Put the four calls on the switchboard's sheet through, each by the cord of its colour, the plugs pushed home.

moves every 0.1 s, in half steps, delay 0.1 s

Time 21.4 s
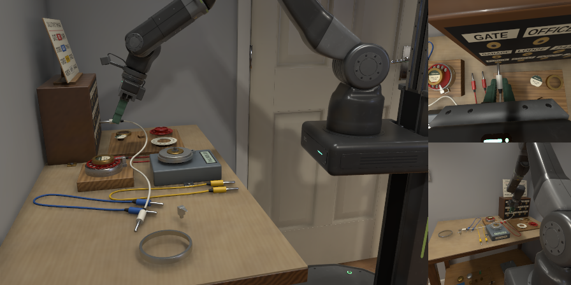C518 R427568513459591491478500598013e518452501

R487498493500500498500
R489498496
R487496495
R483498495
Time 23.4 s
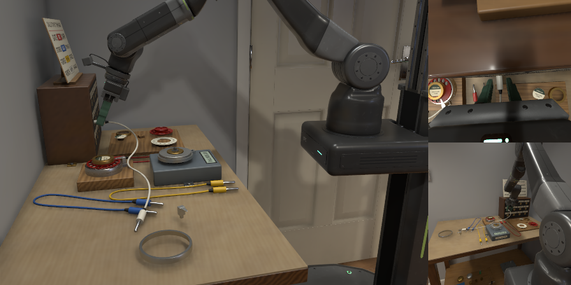C518 R416568510461591491478501597030e513459499

hold
hold
hold
R516476503
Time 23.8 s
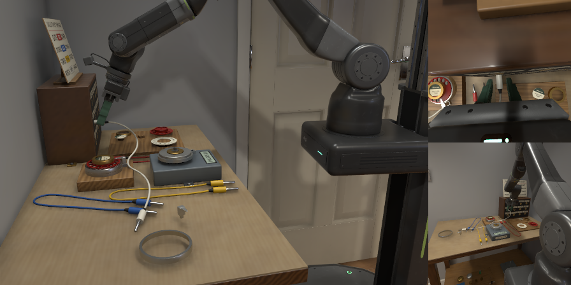C518 R417568510460591490478501598030e513458500

R532452504500496500500
R552442504500484500500
R566450496500472500500
R559472466500466500500
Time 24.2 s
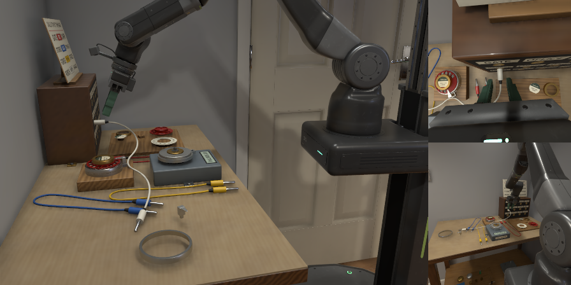C518 R423560510460591488473500596030e519451501

R545492435500464500500
R535506413500462500500
R532508406500462500500
R532510404500464500500
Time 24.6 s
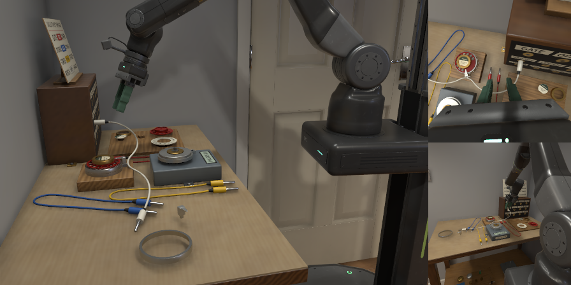C518 R433557499464591478448500586030e526445498

R532510406500464500500
R532510406500464500500
R532512406498464500500
R532512406498464500500
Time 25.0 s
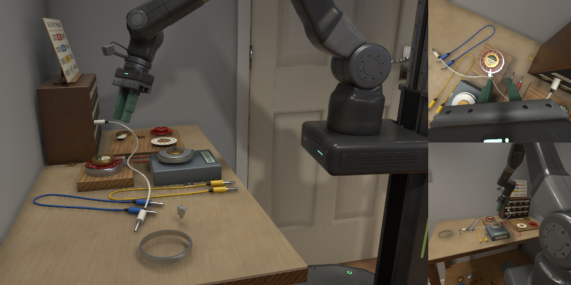C518 R439560478471591470427500569030e527445490

R532510408500464500500
R532510408500464500500
R532510406498464500500
R532510408498464500500
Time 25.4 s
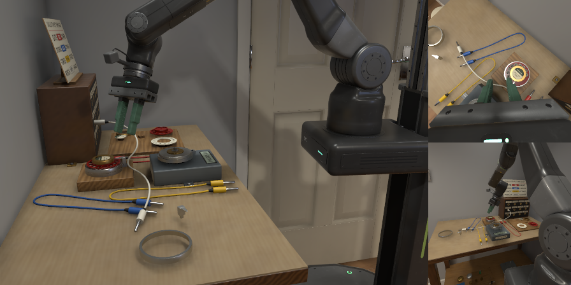C518 R446562458481591463412500547030e527446482

R534510409500462500500
R534514409500462500500
R533520411498464500500
R531530414498466500500
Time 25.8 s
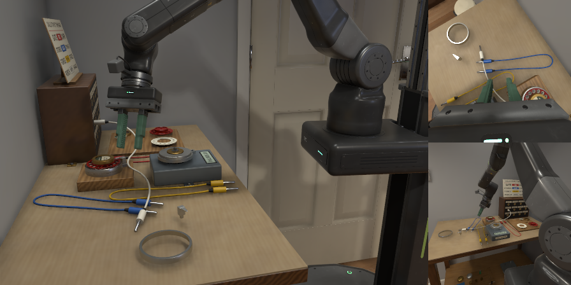C518 R453565438492591459402500520030e527449473

R529538422500468500500
R522534439500476500500
R516524460498484500500
R510514481
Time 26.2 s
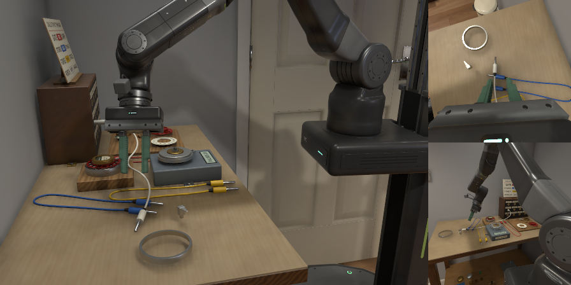C518 R458573421501591459400500497030e524456463

R505504495498498502500
R502498500500498502500
hold
hold
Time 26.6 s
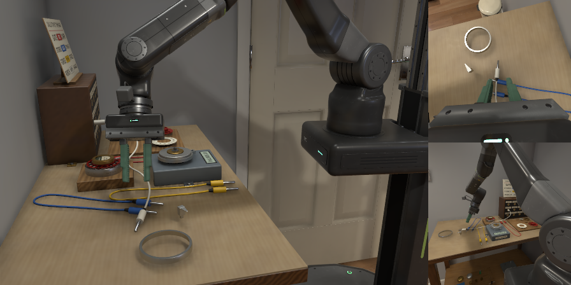C518 R459575418503591458400500493030e524457461

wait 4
R501498504
hold
hold
hold
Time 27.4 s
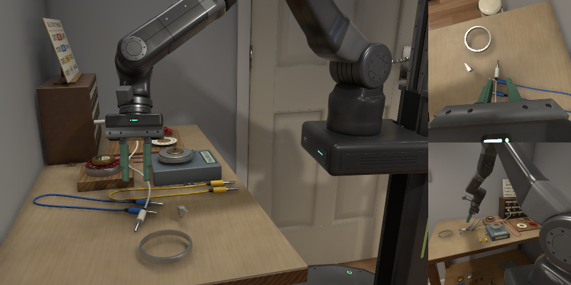C518 R459575418503591458400500493030e524457461

R505512497504506499500
R510526492510512500500
R513536484514518501500
R514540482516518501500
R511542484512514500500
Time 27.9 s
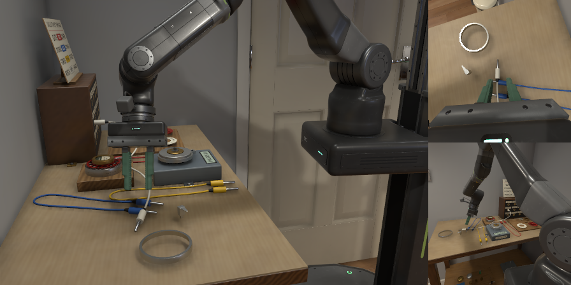C518 R461580416500593464400500501030e524459457

R507542487508510500500
R504538491
R501530492502502500500
R501516496
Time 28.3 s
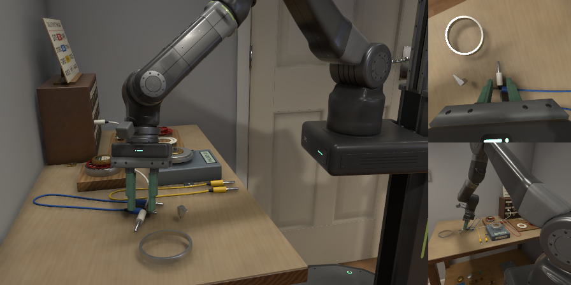C518 R462590413498596471400501509030e523465451

hold
hold
R502498502500500500470
hold
hold
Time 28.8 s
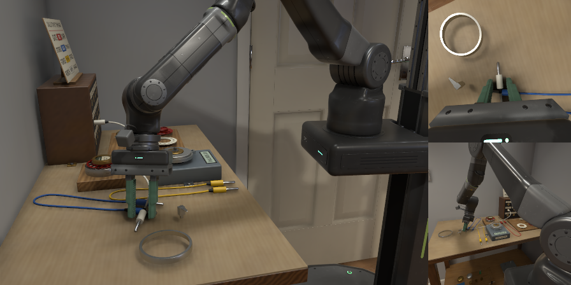C518 R462591412498596471400500509030e523466450

hold
hold
hold
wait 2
R502468500498504500500
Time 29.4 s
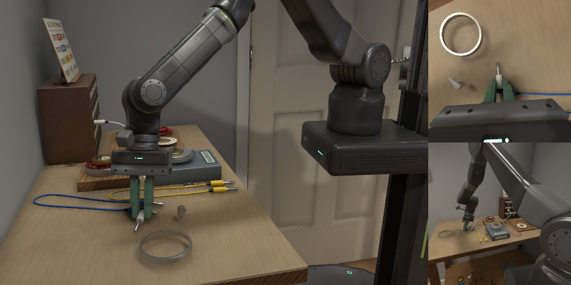C518 R462591412498596471400500509013e522466450

R502434500498508500500
R501406504498512500500
R499394508498514500500
R494390521498518502500
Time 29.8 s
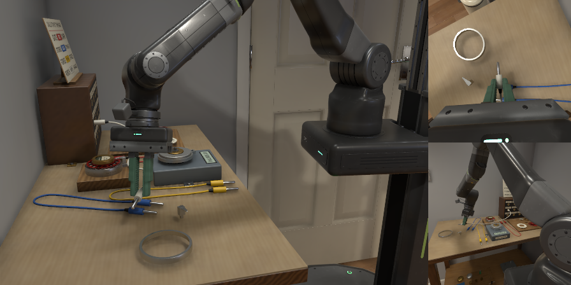C518 R462577412496595470401501516013e527458453

R491396539498522502500
R484412562496526501500
R477426579494530501500
R475438591494530501500
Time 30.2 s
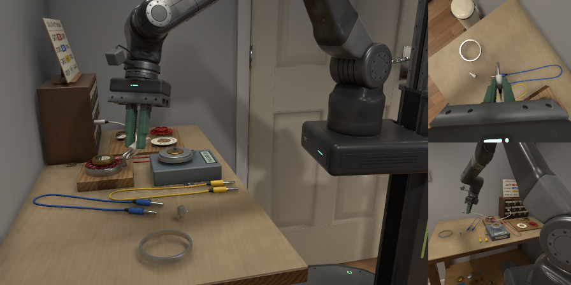C518 R459556422489594469406500533013e535446463

R476446597495530503500
R475450601495532503500
R473452601495530503500
R474456603497530504500
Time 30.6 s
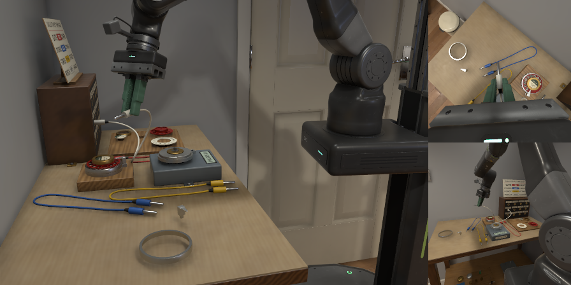C518 R453545443480593468416501554013e540438475

R474460603497530504500
R474464605497528504500
R476470607498526502500
R476474607500524502500
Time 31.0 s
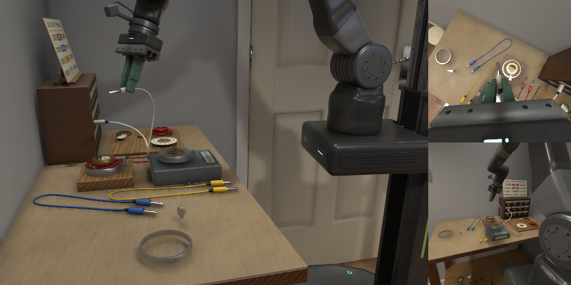C518 R447537466472591471429501571013e543434485

R475480609500524502500
R477486610500524502500
R477490612500522502500
R479492612500520502500
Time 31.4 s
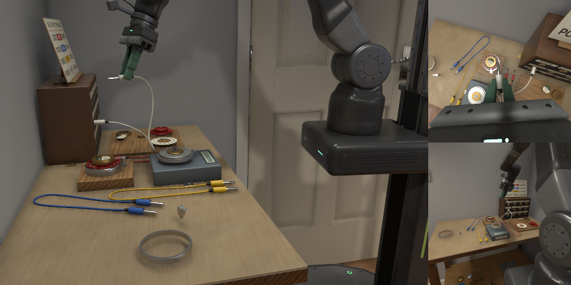C518 R442533489466591476443501582013e543433494

R479496612500520500500
R479498610502520500500
R479500610502520500500
R479500610500520500500
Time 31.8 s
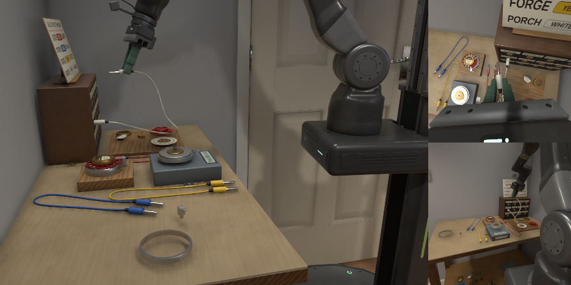C518 R437533513463591481456501590013e539435503

R479504610500518500500
R482520606502518500500
R484540597502518500500
R488568575502514500500
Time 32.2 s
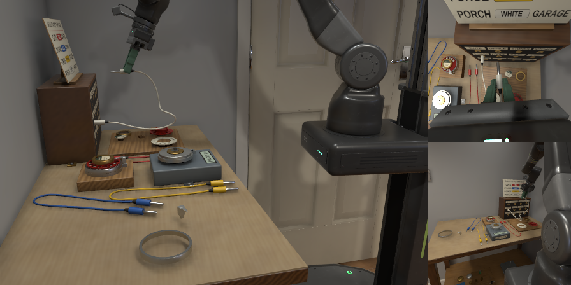C518 R432537539460591487470501595013e532442514

R492590553500510500500
R498602532500508500500
R499606518502506502500
R491600506502504502500
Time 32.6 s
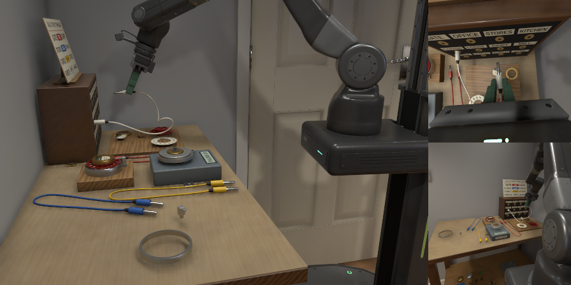C518 R430556548460591489476501597013e524449519

R482590501
R471578494500502500500
R465568491
R465552491
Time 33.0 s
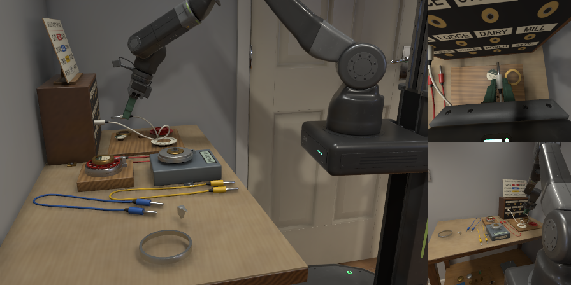C518 R425575548459591490478501597013e514460521

R473538491
R485520493
R494506497
hold
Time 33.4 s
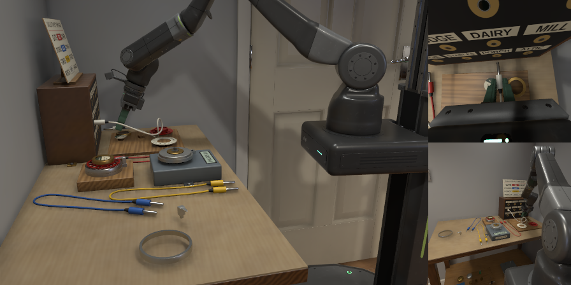C518 R420583547459591490478500597013e508469521

hold
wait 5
R503498496
hold
R501498496
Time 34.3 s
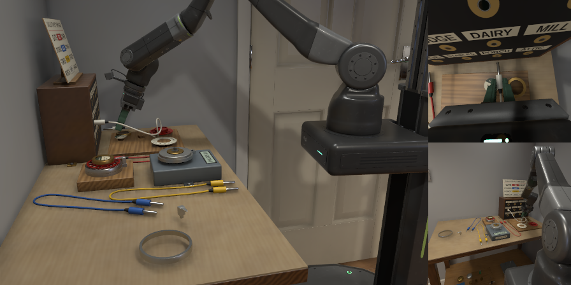C518 R420583546459591490478500597013e508469521

hold
R502498498
hold
R496496497
R491494496500502502500
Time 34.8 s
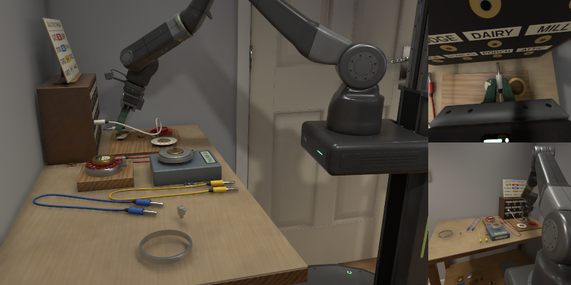C518 R420583546459591490478500597013e508469521

R487494495
R487496495
R485498495
R483498495
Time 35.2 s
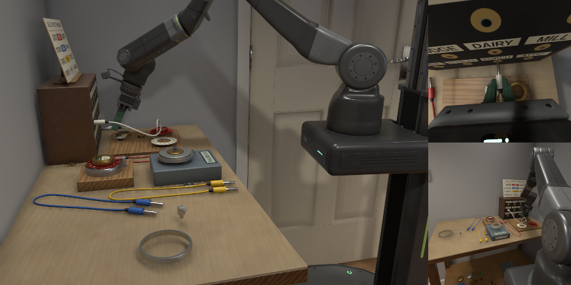C518 R416582546458590490478501598013e507470520

R479498494
R477498494
R473498491
R469498492
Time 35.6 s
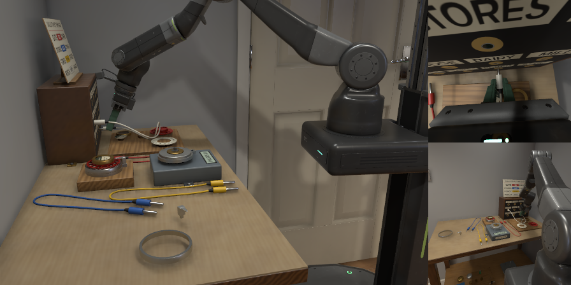C518 R412582545459591490478501598013e505473520

R467498492
R465496491
R475496493
hold
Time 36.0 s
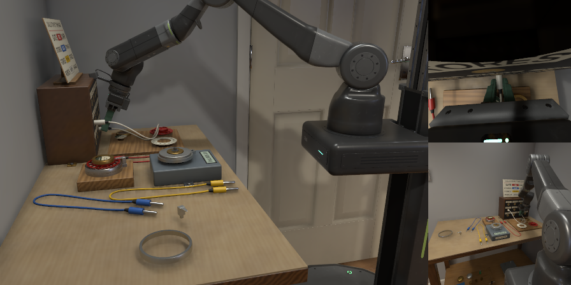C518 R409582544461591490478501598013e503477519

hold
R492496499
R502496500501500506517
R504496501
hold
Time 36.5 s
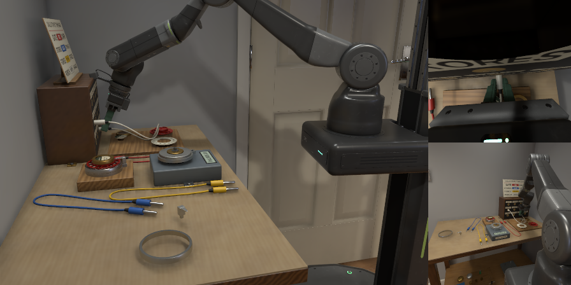C518 R409582544460591490478501598013e503476519

hold
hold
hold
hold
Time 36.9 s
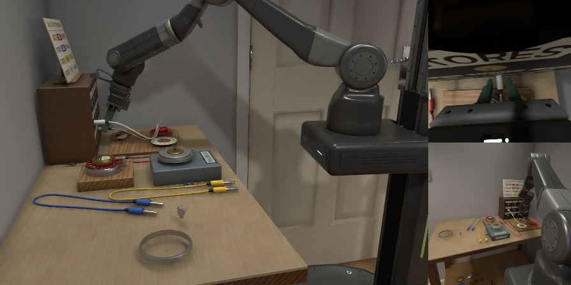C518 R409582544459591490478500598030e503475519

hold
hold
R516472503
R531446506
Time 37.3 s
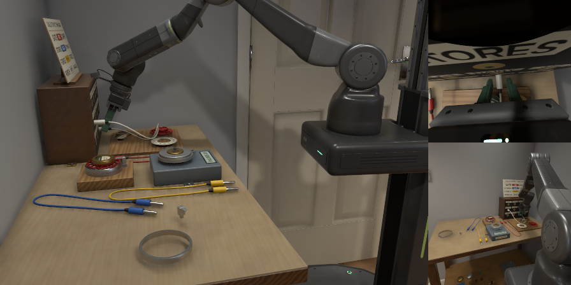C518 R409582544459590490478500598030e504475519

R555430508
R571434501
R569450466
R560472428500498498500
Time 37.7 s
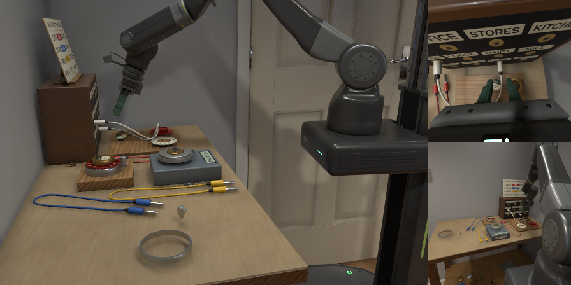C518 R421568545458590491478500598030e513462519

R549488403500494498500
R542496396500494500500
R536502395500494500500
R534508395500494500500
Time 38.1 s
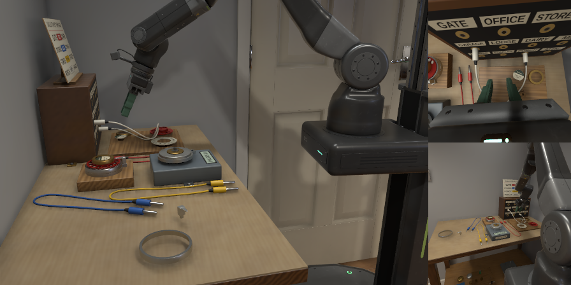C518 R432566522459590489474500597030e521450506

R533522400500494500500
R533534411
R527534434
R518526459500498500500
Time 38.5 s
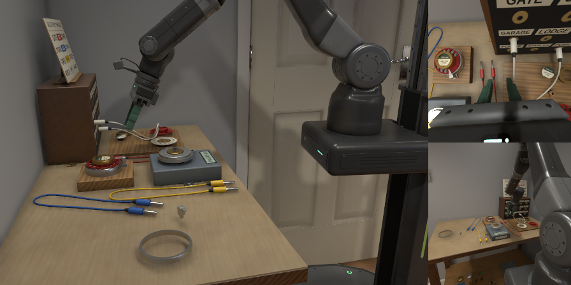C518 R438572504459591488472500596030e522448498

R510514479
R506506491
hold
hold
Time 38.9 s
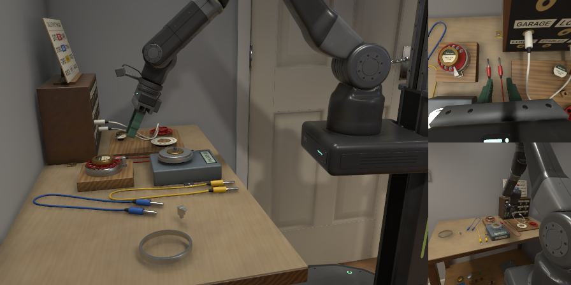C518 R440575500459590488471500596030e521449495

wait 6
R502500500
hold
hold
hold
R492518500500500500497
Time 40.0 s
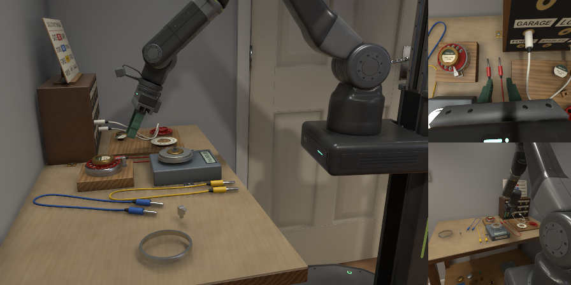C518 R440575500459590488471500596030e521450495

R484536501500498498500
R480544500
R482540499500498500500
R485538495
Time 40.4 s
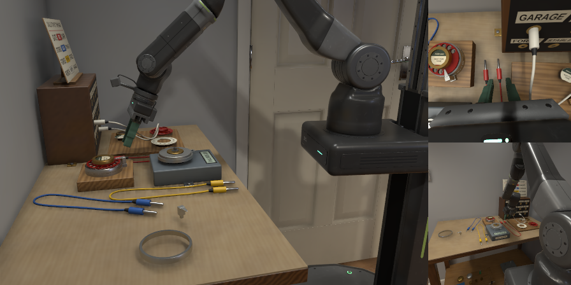C518 R436582500460591488470500595027e516455495

R485536495
R487534495
R489528496
R494516497
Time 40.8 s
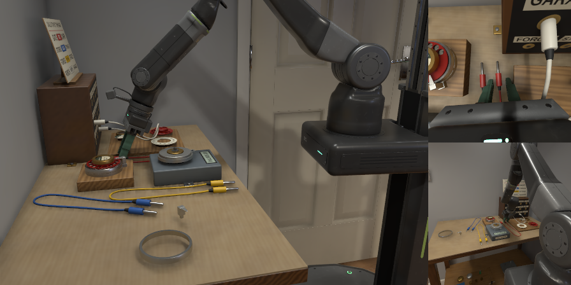C518 R432590499460591487470500595027e511462494

hold
hold
R502498500500500500473
hold
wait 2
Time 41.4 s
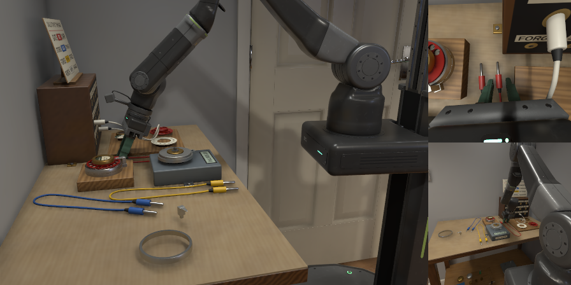C518 R432592499460591487470500595027e509463494

hold
hold
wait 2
R502468502
R503436505
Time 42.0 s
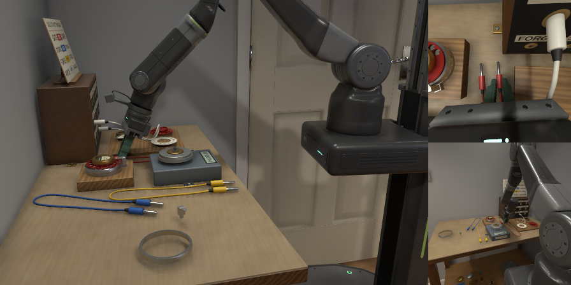C518 R432592499460591487470500595013e509463494

R507410507
R507398507
R506392511500502500500
R505392519
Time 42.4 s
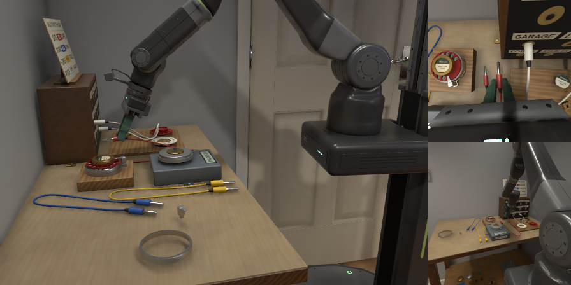C518 R432575500460591487470500595013e518453495

R501400537500502500500
R499412557
R497434579500504500500
R496450595
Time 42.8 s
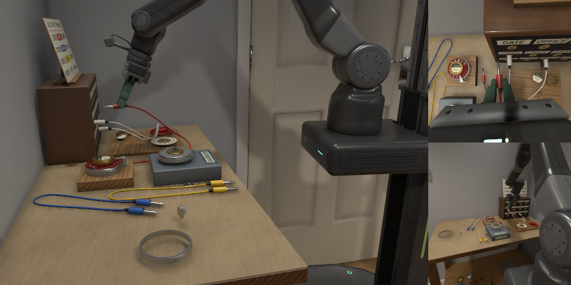C518 R433553508460591488471500596013e528443499

R493462602500504500500
R492470604500504500500
R492480604500504500500
R492494598502504500500
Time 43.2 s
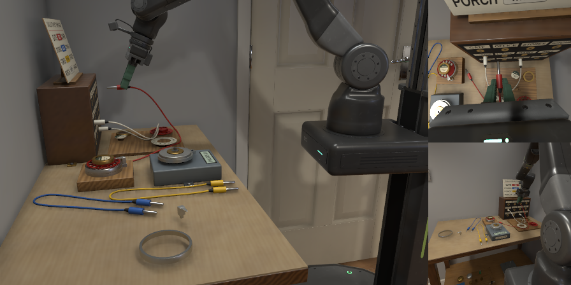C518 R431545529460591489474500597013e530442509

R486536573
R478576543500502498500
R467594522
R461584513502500502500
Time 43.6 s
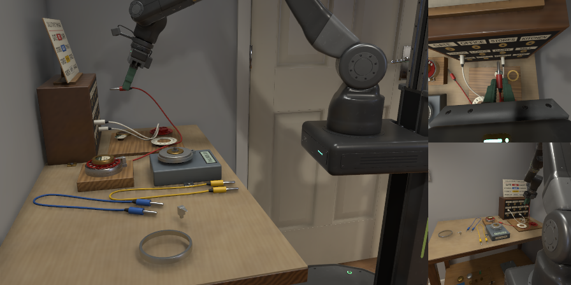C518 R428552546460591490476501597013e523450518

R465562503501502504500
R475540493
R487520491500502502500
R497508495
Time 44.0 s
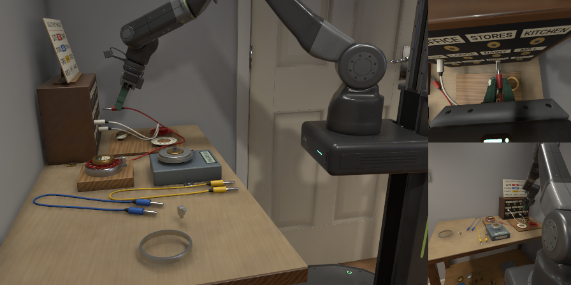C518 R420567547459591490477500597013e514460520

hold
hold
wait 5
R503496496
hold
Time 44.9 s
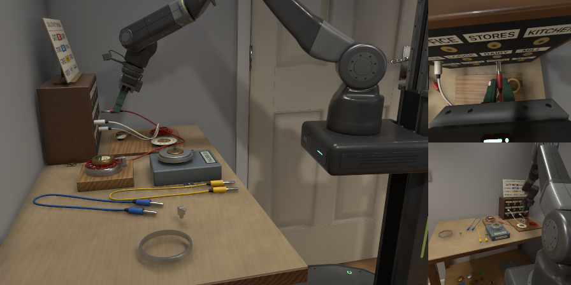C518 R419568547459591490477500597013e513461520

hold
hold
R496498497500500498500
R491500496
